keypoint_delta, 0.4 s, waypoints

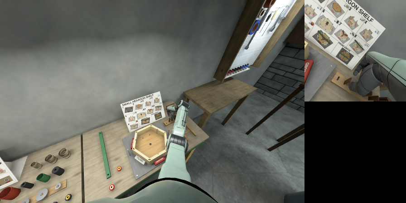R 181 792 657, 4 100 -6, -45 7 89, 13, tips 20 34 149, 20 79 150, 8 53 90, -13 48 80. Base. Head 28 42. Camera 902, 0 67 74, 100 0 0

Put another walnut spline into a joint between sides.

R500517500496500504500499496t500504500i500496500m500500501r500500501
